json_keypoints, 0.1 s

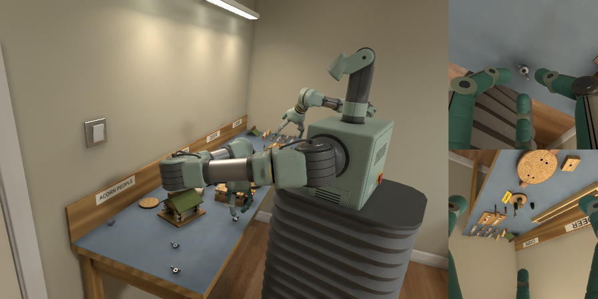R 447 -469 250, 52 -33 -79, 83 38 40, 140, tips 0 -78 147, 67 39 147, -68 39 147. L 347 95 50, 0 0 -100, 97 -24 0, 32, tips 0 25 146, 21 -12 146, -21 -12 146. Base. Camera -182 876 597, 58 -75 -31, -78 -62 5
{"right": {"points": [384.5, -429.7, 344.4, 380.5, -499.4, 218.1, 514.2, -438.3, 281.7], "thumb": [0.0, -78.2, 146.5], "index": [67.4, 38.8, 146.6], "middle": [-68.0, 38.9, 146.6]}, "left": {"points": [346.3, 95.6, 169.7, 371.9, 88.9, 49.8, 321.1, 101.6, 49.7], "thumb": [0.0, 24.6, 146.5], "index": [21.1, -11.9, 146.3], "middle": [-20.5, -12.0, 146.2]}, "base": [0.0, 0.0, 0.000]}

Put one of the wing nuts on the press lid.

{"right": {"points": [384.9, -430.0, 344.0, 380.6, -499.7, 217.7, 514.7, -438.5, 281.3], "thumb": [0.0, -78.0, 146.5], "index": [66.9, 38.9, 146.6], "middle": [-67.6, 38.5, 147.2]}, "left": {"points": [347.2, 95.6, 163.6, 373.1, 88.8, 43.7, 321.7, 101.7, 43.5], "thumb": [0.0, 24.8, 146.6], "index": [21.7, -12.1, 146.7], "middle": [-21.5, -12.6, 146.6]}, "base": [0.0, 0.2, 0.000]}
